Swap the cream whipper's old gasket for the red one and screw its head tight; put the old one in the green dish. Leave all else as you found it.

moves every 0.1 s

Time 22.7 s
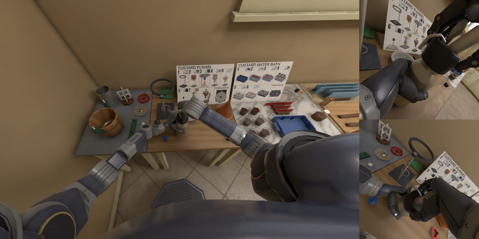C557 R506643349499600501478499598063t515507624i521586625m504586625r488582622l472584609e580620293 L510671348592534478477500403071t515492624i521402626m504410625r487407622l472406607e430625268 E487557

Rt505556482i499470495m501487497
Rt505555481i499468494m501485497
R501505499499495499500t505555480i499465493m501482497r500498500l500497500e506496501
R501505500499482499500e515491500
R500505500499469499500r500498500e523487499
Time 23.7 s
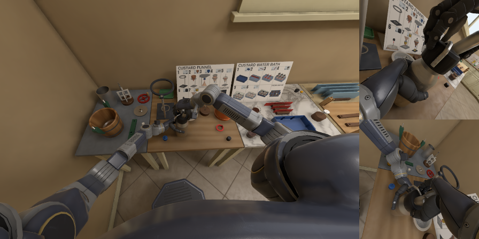C557 R506643349500600500407500537061t515511625i522587625m504587625r488580622l472581609e595605299 L509672348592533479477500403072t515492624i521400626m504410625r488408622l472406607e430625268 E487557

R499505499500451499500
R499505499499451500500
R499505499499451500500
R498505498500451499500
R498505498500450499500t506555479i498466494e463480532
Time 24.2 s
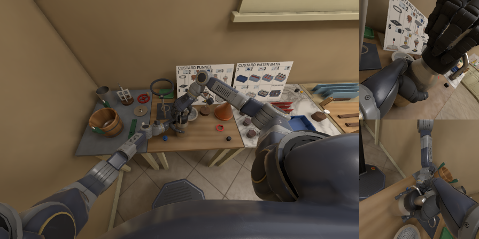C557 R507643349500600501414500449061t515511625i522586625m504587625r488580622l472581609e584596315 L509672348592533479477500403072t515492624i521400626m504411625r488408622l472406607e430625268 E487557

R498505498500450500500e459479530
R498505498500453500500t503536492i499479498m500489499e459482524 Li500520503r500510500
R498505497500460499500t499506500i500496500m500498500e463485518
R499505497500470499500t499499500i500501500m500501500r500501500l500501500
R499504497499484500500t498498500i500502500m501503500r500503500l500503500
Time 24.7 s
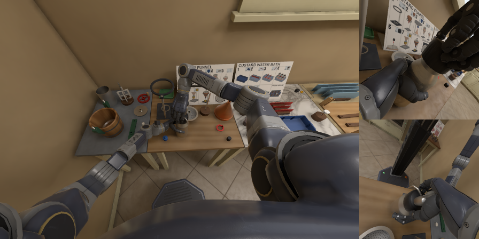C557 R507643349500600500475500403064t516508625i522587625m503587625r488580622l472581609e566586326 L510671347592533479477500403071t515492624i521402626m504410625r487408622l472406607e430626267 E487557

Rt499499499i500504500m501504500r500505500l500505500
Rt499496499i500506500m500506500r500507500l500505500
Rt499487499i500512500m500511500r500512500l500511497
Ri500507500m500508500
Rt499492500i499501500m500502500
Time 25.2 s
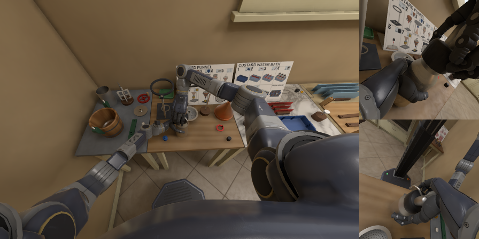C557 R506644348500600500479500402088t515495624i522599626m504598625r488593622l472593607e565586326 L510671347592533478477500403071t515492624i521402626m504410625r487408622l472406607e430625267 E487557

R500497499t499498500i499495500m500496500
R501492499501500500500t499502501
R501484499501506500500t499503501
R500476499500514500500t500505501
R500481499500527500500
